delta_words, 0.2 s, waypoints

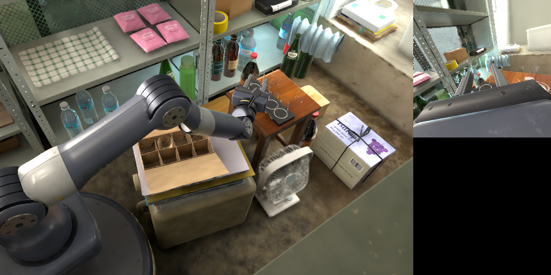R 211 742 810, 35 -2 94, 93 -6 -35, 44. Base. Camera 1298, 4 80 60, 100 -5 0

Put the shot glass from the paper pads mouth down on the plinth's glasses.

R right 3 down 6 away 5 tipaway 1 tipleft 2 close 5 B500500500
